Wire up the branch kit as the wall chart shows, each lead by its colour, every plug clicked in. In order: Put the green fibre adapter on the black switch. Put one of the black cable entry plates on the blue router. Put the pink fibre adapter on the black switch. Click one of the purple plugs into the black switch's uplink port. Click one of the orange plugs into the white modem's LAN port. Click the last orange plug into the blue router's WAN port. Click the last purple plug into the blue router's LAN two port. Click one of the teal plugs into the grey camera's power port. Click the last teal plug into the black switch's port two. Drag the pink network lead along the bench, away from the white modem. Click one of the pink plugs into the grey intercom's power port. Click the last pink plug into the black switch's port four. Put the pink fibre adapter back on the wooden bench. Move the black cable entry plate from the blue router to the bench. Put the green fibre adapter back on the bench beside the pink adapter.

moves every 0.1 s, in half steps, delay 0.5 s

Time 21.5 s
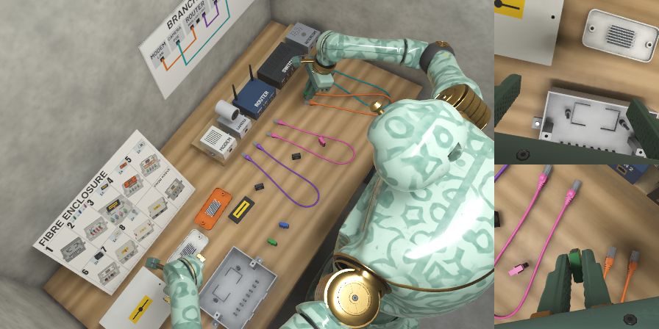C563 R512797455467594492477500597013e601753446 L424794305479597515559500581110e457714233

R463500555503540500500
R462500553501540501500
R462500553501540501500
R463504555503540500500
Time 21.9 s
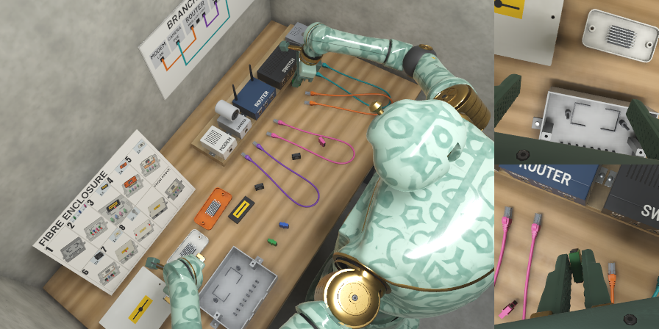C563 R503796467466594501506501600013e590755445 L424794305479597515559500581110e457714233

R466512549503536500500
R478530533501524501500
R492548512
R500544503
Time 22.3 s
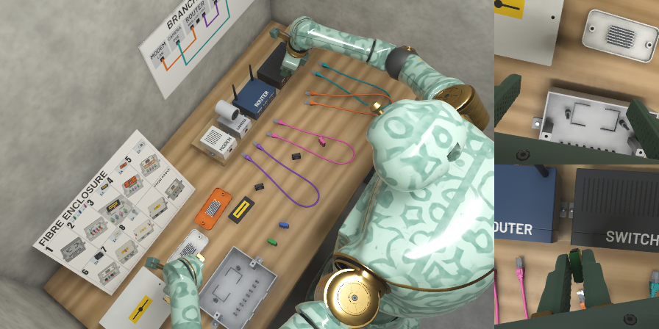C563 R494796479468594511535501594013e578754445 L424794305479597515559500581110e457714233

R503530500
R501514499
hold
hold
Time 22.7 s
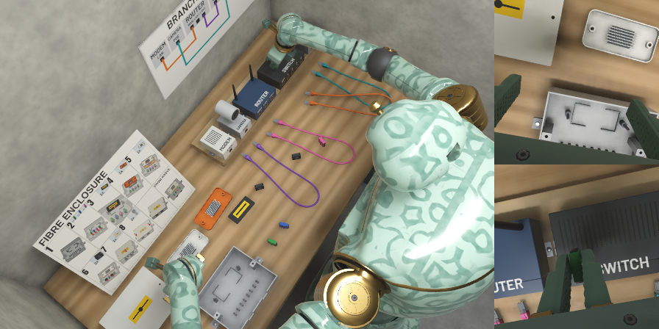C563 R487799489472594519557500582013e565751442 L424794305479597515559500581110e457714233

hold
R500502500500502500515
hold
hold
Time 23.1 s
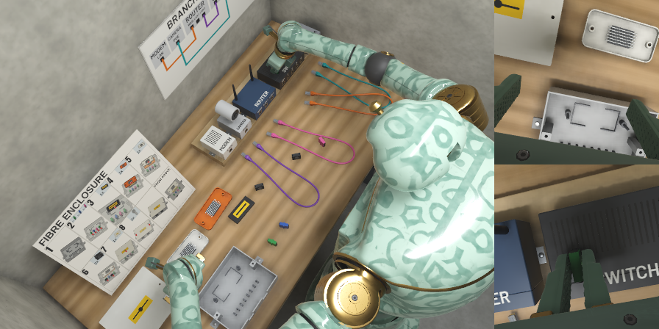C563 R487806490472594520557500582013e565753441 L424794305479597515559500581110e457714233

hold
R501486499
R501466499
R504456480500494500500
R510462445500482500500
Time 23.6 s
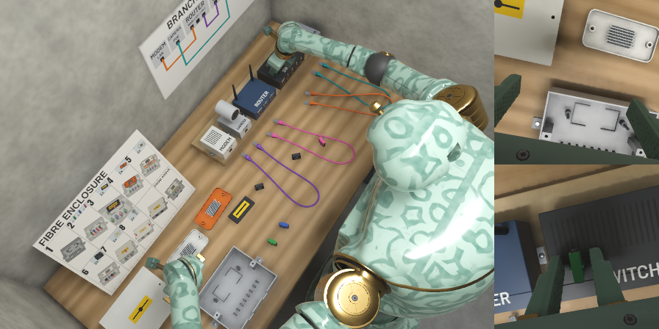C563 R487807490472594520558500581028e564753441 L424794305480597515559500581110e457714233

R516476413500474500500
R520490396499470499500
R521500388499468499503
R521502388499466499500
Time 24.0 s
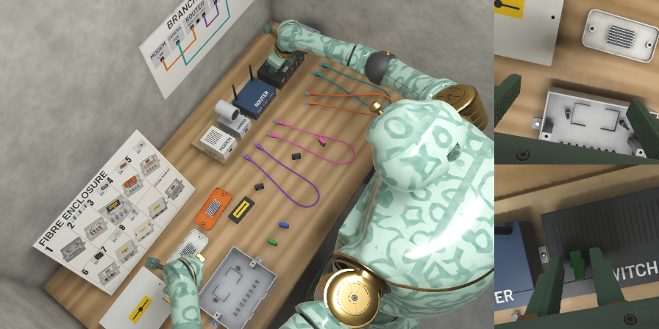C563 R487803489472594520558500582028e565753441 L424794305480597515559500581110e457714233

R521502388499466499500
R521502388497466500500
R521502388497466500500
R522502387499466499500
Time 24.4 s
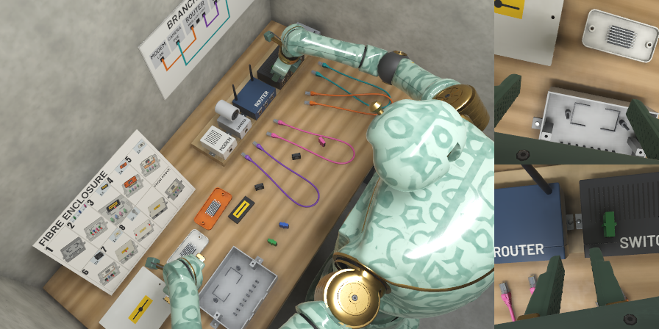C563 R490798473469594515543499590028e575756443 L424794305480597515559500581110e457714233

R522504387499466499500
R521504385497466500500
R518522400497472500500
R516552422499480499500
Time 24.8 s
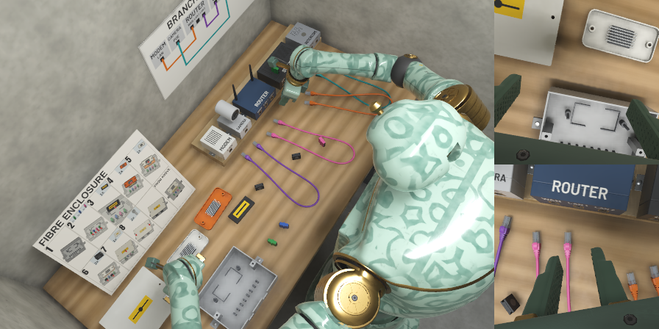C563 R494798449466594508520499598031e584760442 L424794305480597515559500581110e457714233

R512566447500488500500
R506560471
R502540487
R502518496
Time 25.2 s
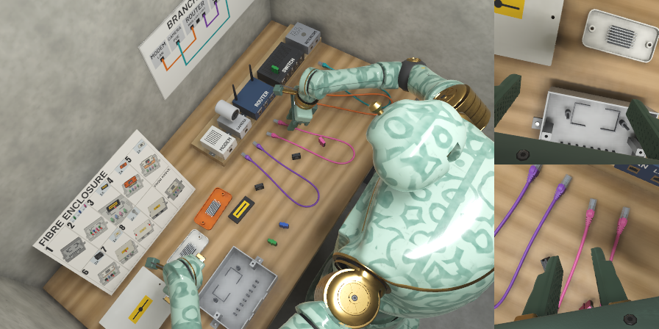C563 R498799425466594499495499600031e587763440 L424794305480597515559500581110e457714233

hold
hold
R500498500
R500508500500498500500
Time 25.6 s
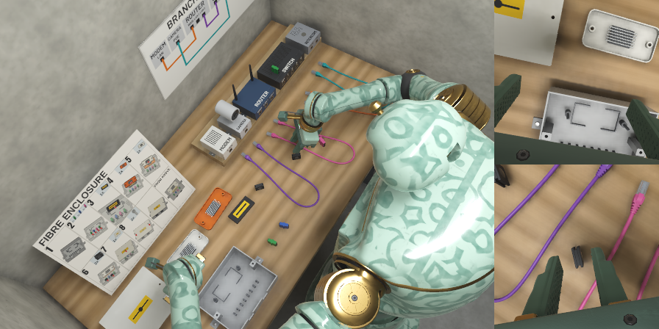C563 R501811413466594495485499599031e589769435 L424794305480597515559500581110e457714233

R500524500500494500500
R503538500500492500500
R503544500500494500500
R503542500500496500500
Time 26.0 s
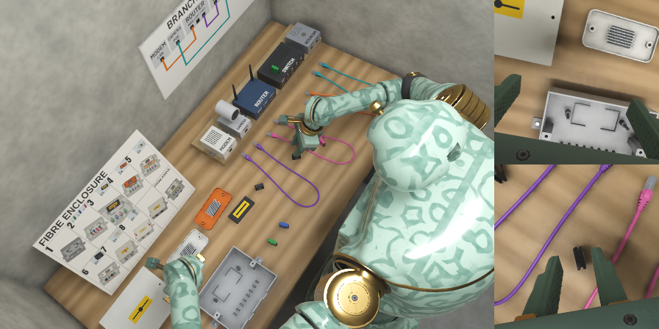C563 R501813412466594495485499599031e589770434 L424794305479597515559500581110e457714233

R501536499
R501526499e504512486
hold
hold
